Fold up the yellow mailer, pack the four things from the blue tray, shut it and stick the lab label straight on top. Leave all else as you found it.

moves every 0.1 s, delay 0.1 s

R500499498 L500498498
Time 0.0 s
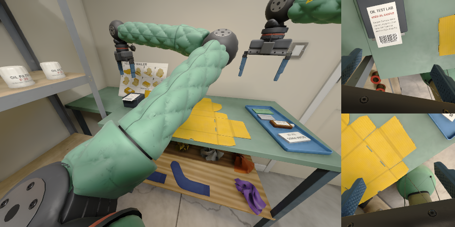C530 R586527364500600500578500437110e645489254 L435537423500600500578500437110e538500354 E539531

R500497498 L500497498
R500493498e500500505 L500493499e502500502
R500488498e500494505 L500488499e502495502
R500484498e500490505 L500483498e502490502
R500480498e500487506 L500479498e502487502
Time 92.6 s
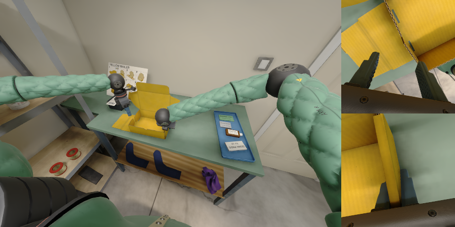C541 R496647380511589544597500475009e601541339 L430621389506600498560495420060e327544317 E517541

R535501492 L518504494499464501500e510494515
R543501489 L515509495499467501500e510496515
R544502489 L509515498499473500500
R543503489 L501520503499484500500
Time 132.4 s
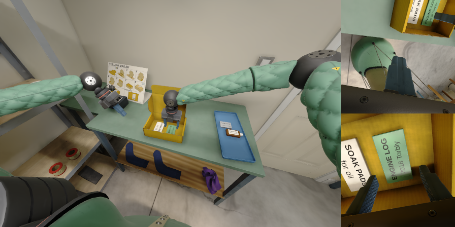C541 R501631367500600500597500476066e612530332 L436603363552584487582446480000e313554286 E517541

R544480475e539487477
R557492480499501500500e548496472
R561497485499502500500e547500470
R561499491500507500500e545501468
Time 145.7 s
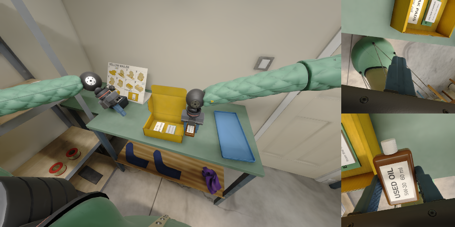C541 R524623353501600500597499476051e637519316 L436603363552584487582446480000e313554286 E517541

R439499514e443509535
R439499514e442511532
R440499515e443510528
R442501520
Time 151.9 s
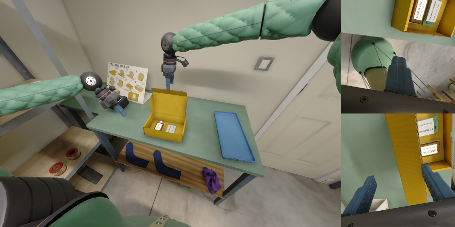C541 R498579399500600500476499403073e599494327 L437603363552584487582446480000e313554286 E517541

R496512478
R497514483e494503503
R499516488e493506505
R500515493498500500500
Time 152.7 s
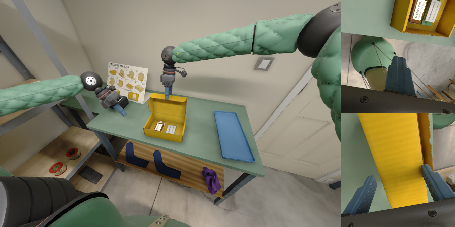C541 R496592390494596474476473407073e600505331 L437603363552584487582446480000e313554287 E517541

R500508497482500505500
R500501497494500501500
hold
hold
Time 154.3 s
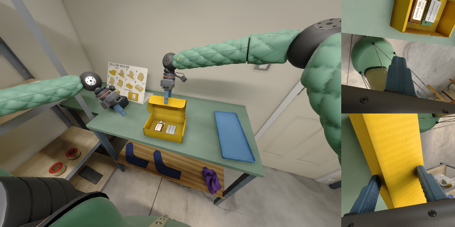C541 R494598384491594467477466409059e600513333 L436603363552584487582446480000e313554286 E517541

R497521480512499497500
R497522480517500496500
R496521479522500494500
R496521479525500493500
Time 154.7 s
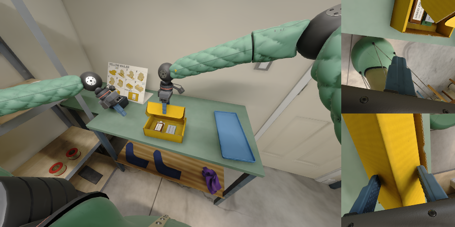C541 R492607375497599489476489404059e600506331 L436603363552584487582446480000e313554286 E517541

R496521481526500494500
R497523483526500494500
R498524486527500493500e442472498
R499524489525500493500
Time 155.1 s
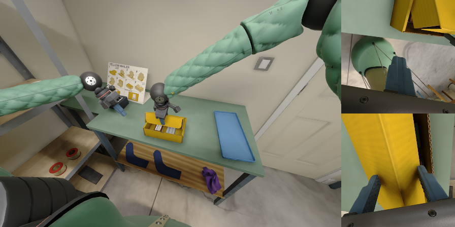C541 R490617368507596528477529407060e587489328 L436603363552584487582446480000e313554287 E517541

R499522492522500494500e457508510
R500513495513499497500
hold
R502499499501500500500
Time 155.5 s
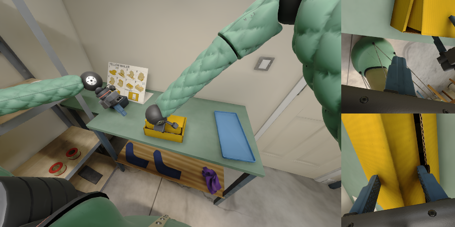C541 R490625365513585552480553418059e571486329 L437603363552584487582446480000e314554287 E517541

hold
hold
hold
hold
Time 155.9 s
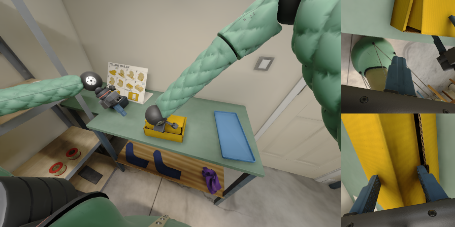C541 R490625365513584552480554418060e570486329 L437603363552584487582446480000e314554287 E517541

R500498495492500502500
R499498491483500504503
R499499491479500506500
R499501493477500506500
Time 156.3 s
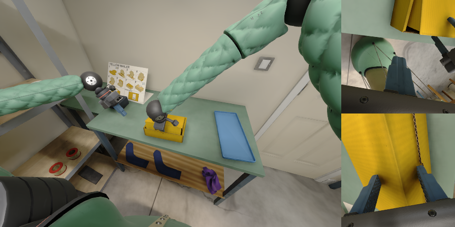C541 R489624363510592538478539411058e575487329 L437603363552584487582446480000e314554287 E517541

R500503495479500505500
R500507496483500505500
R500513496488500503500e510530511
R500517497493500501500e500524510
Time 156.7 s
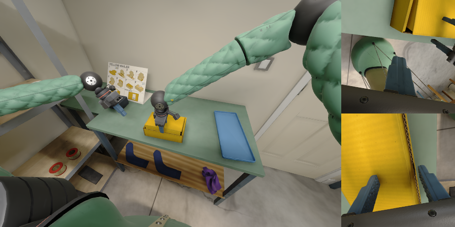C541 R489627362502599511476511404062e587497331 L437603363552584487582446480000e313554287 E517541

R500511497
R500499498
R500476498500500501500
R501458498
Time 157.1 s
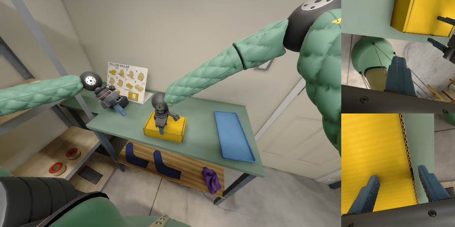C541 R489629361502600507476507403063e588501333 L437603363552584487582446480000e314554286 E517541

R502468498
R501488499
hold
hold
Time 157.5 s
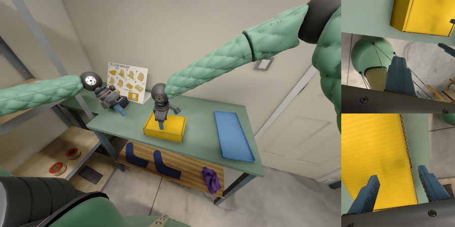C541 R489619361501600507476507403063e592496330 L437603363552584487582446480000e313554287 E517541

B499500501
B493495502
R501498497 B482487504
B470480508
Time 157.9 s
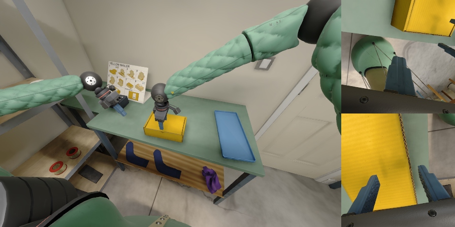C541 R489619360502600506476506403063e592496329 L437603362552584487582446480000e314554286 E517541

B462474509
B457471510
B454469511
B458471510
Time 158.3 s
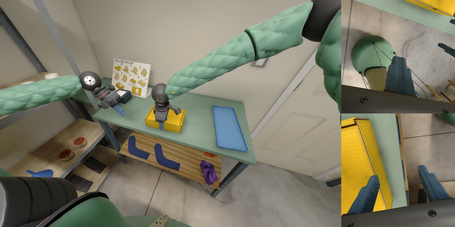C541 R489618359501600507476507403063e592495331 L437602361552584488582446480000e313554289 E517541

L499503506499500499500 B467477509
B477484506
B490492503
hold
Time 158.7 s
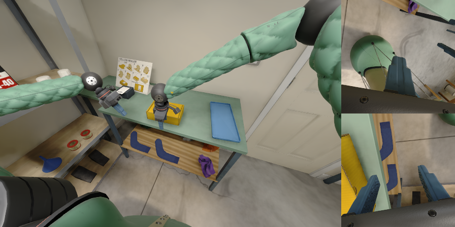C541 R488619363501600507476507403063e591497333 L436603365553584487581445480000e313554290 E517541

hold
hold
hold
L501496494
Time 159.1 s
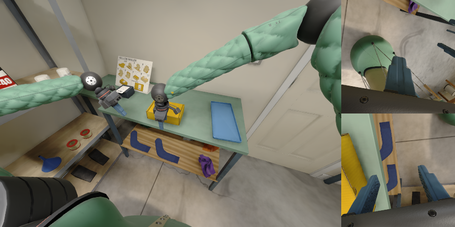C541 R489619361501600507476507403063e592496329 L437603363553584487581445480000e314554286 E517541

hold
hold
hold
hold
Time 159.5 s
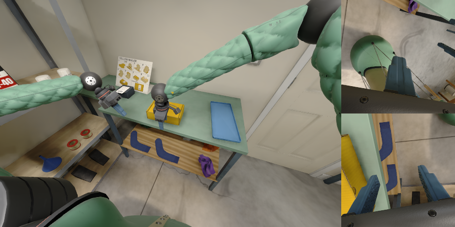C541 R489619361501600507476507403063e592496330 L437603363553584487582446480000e313554286 E517541

R514494511503486502500 L486504518511508508530
R528489523506472503500 L471509539522515515500
R535488528507468504500 L468511547525518518500
R535488529507467504500e543517490 L466510549526518519500
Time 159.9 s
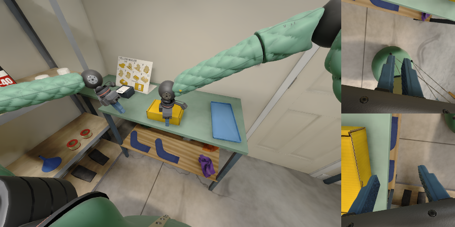C541 R496616368496599512502512401063e601498328 L429606374540592498583463459023e315553289 E517541

R533488529507468504500e541518489 L465510549526518519500
R530489527507468504500e540523489 L465509547526518519500
R531489527507467504500 L464509549527518519500
R531488526506468503500 L467507548526518519500
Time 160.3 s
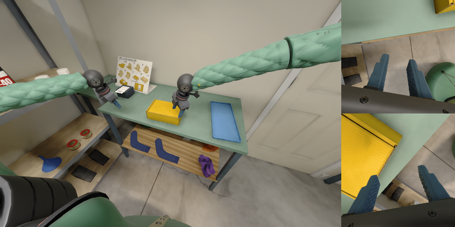C541 R510612381482597517549523416063e621504321 L413611396517595527572508431030e315552291 E517541

R532488526507468503500 L468506549526518519500
R532489526507468504500 L468505549526518519500
R532489525507468504500e525534492 L469505548526518518500
R529489524506470503500e518531495 L469504548526518518500
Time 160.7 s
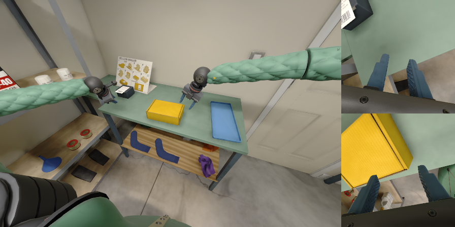C541 R524607393470594514580533451063e638517314 L399615418504581559543552426030e314553291 E517541

R519492515504481502500e509523499 L468504549527518519500
R506497504502493501500e500512503 L470504547527517518500
Re496504504 L477505538523514514500
L484503529518511510500
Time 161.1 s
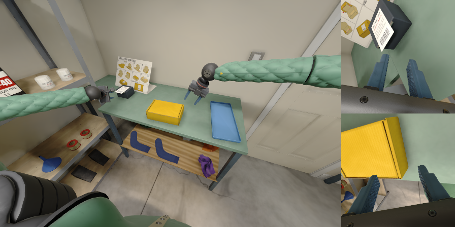C541 R530605398464593511589538473063e644525311 L385618439505554584508583445030e314554291 E517541

L487504526516510509500
L492505525516508507500
L499511521514504503500
L504514519513502499500
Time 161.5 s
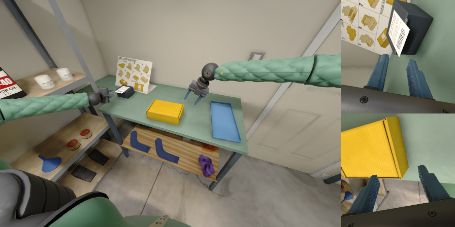C541 R530605398464593511589538473063e644524311 L381621451511534593491594467030e316554296 E517541

L505515518512501498500
L505513516511501498500
L503506509507501499500
hold
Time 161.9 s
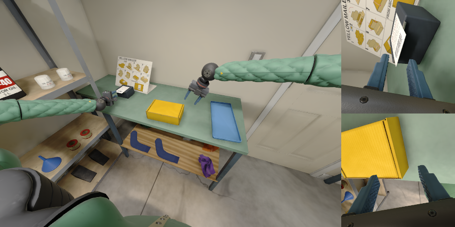C541 R530605398464593511589537472063e644524311 L382628459514518597494598483030e321556306 E517541

hold
hold
hold
hold
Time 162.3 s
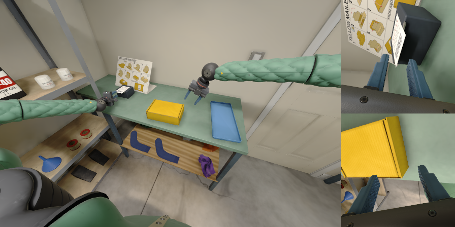C541 R530605398464593511589538472063e644524311 L382628459514517598494598484030e322556307 E517541

R501499499 L502498500
L503498500
hold
R501498498
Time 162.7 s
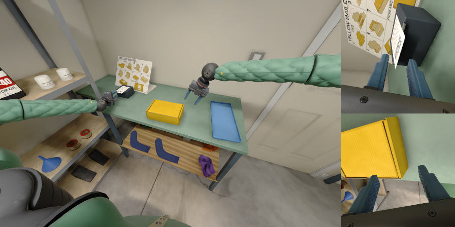C541 R530605398464593511589538472063e644524311 L383628459514517598494598483030e322556308 E517541

hold
hold
L503499514
L505500528500501500500
L508500528e519502533
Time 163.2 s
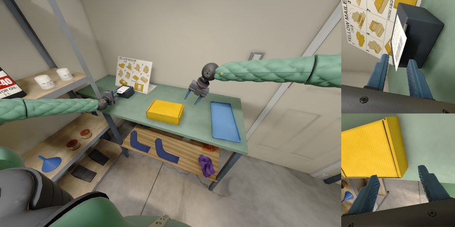C541 R531605398464593511589538473063e644524311 L384628464514517598494598484030e323556310 E517541

L507500519e516502526
L505497509e511501518
hold
L500496498
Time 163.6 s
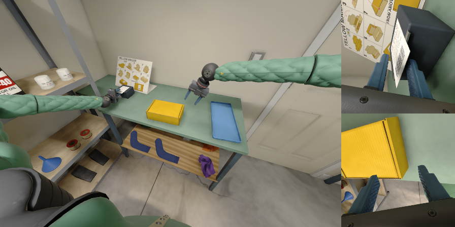C541 R530605398464593511589538472063e644524310 L386629471515517597493598483030e328556318 E517541

hold
R501499499 L501498499500500500470
hold
hold
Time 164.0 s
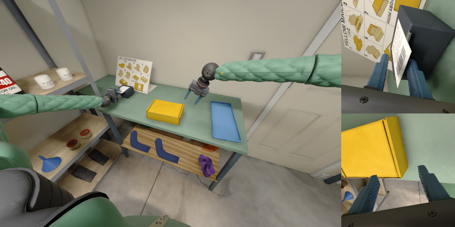C541 R530605398464593511589538472063e644524311 L386629471515517597494598483029e328556318 E517541

hold
hold
hold
hold
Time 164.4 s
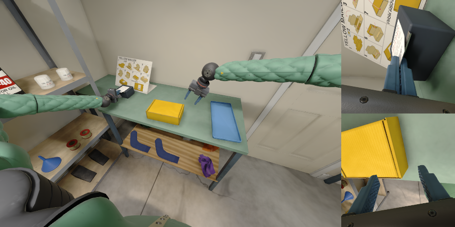C541 R530605398464593511589538472063e644524311 L386629471515517597494598483000e328556318 E517541

hold
hold
L500493499
L501488499
L501485501
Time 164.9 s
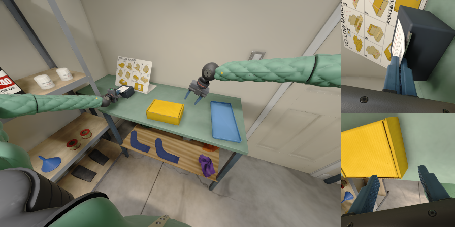C541 R530605398464593511589538472063e644524310 L386628471515517597494598483000e327556318 E517541

L501482501
L501473500
L504465495
L518467482501499500500
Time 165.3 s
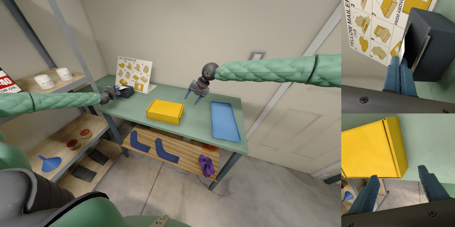C541 R530605398464593511589538472063e644524311 L386620472515517597494598483000e326554316 E517541

L532476469
L544484463500499500500e500497501
L549491462500499500500e503496507
L552496463500499500500e507498513
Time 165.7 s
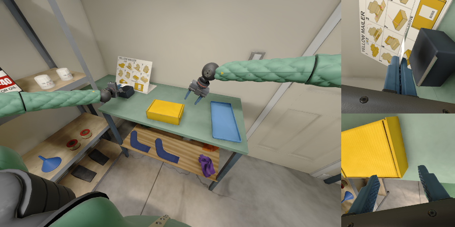C541 R531605398464593511588538472063e644524311 L398610461513517598494598484000e323553310 E517541

L551497463500499500500e509500516
L551496463500499500500e511501518
L552495461500499500500e513500522
L551496462501498500500e515499526
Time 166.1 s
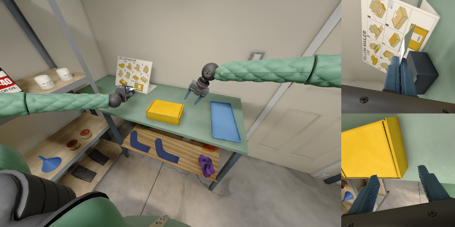C541 R530605398464593511588538472063e644524311 L420609445511517598494598483000e325552314 E517541

L551495463e518500529
L553496463500499500500e522501533
L552497465e527501537
L553499468500499500500e533502542
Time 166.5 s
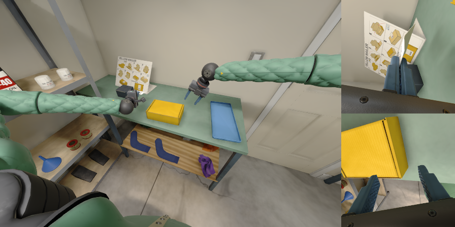C541 R530605398464593511589538472063e644524311 L443608428509517598495598483000e331552324 E517541

L556500470e538503546
L558501473e546505549
L558502475e549507548
L558503476e554507547
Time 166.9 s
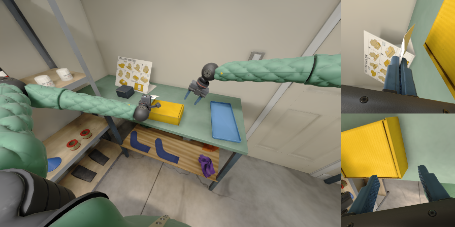C541 R530605398464593511589537472063e644524311 L467609415508517598495598483000e346553342 E517541

L556505477e556509544
L541512483
L524516490
L511511495
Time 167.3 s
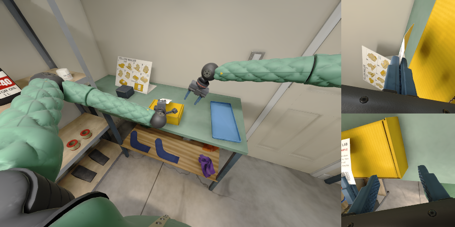C541 R530605398464593511588538472063e643524311 L488612406508517598495598483000e367557359 E517541

L503503497
hold
hold
hold
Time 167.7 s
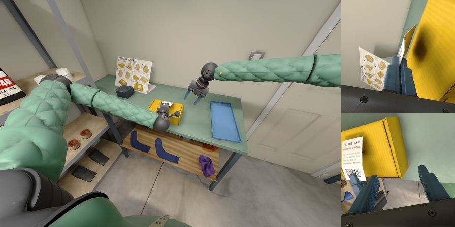C541 R530605398464593511589537473063e643524311 L491616405508517598495598483000e371560361 E517541

hold
R484503513498500494477 L501503499
R467508526496500488500 L500507499
R458510532496500486500e428496546 L498509500
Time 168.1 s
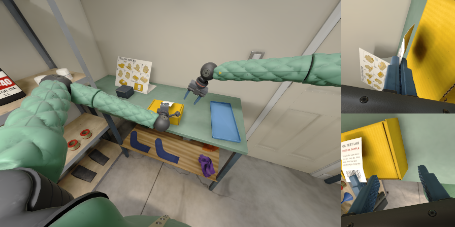C541 R527605401467594510590534472059e638523315 L491616405508517598495598483000e370560362 E517541

R459511532496500486500e425499542 L499509499
R461513528497500486500e426506537 L501508496
R462520522497500487500e426514533 L502509493
R464527516498500490500e431520528 L501510493
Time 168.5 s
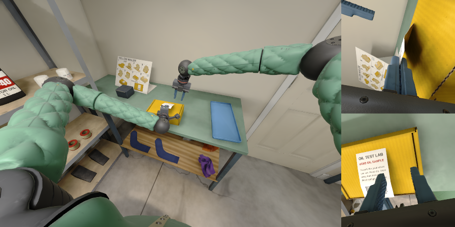C541 R510612414488599503595513471040e609521331 L492621404508517598495598483000e372562361 E517541

R468532511498500492500 L499509494
R480528505 L500505496
R493520501
R502515499501500500500
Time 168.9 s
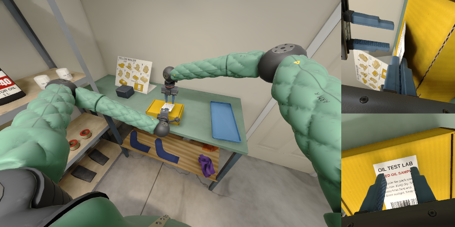C541 R497625420500600499596500470040e588528339 L492626402508517598495598483000e373565361 E517541

R501514498
R500508499
hold
hold
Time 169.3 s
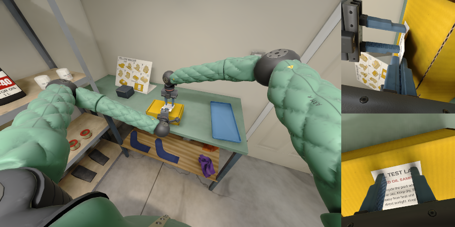C541 R497630420500600500596500470040e586531340 L492626403508517598495598483000e373565362 E517541

L500497498500500500510
L499495497
L499495495
L498497492e500499500
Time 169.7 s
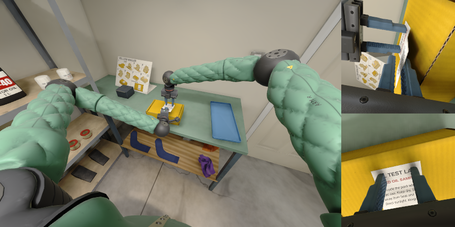C541 R497630420500600500596500470040e586531341 L492625403509517598495598483010e373565362 E517541

L497498487e500499500
L496497483
L495496482
L495497482
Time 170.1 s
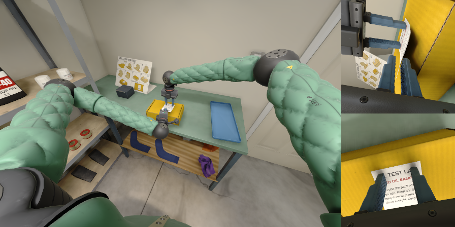C541 R497630421500600500596500470040e586531341 L490624398509517598495598483010e372565361 E517541

L498498488
hold
hold
hold
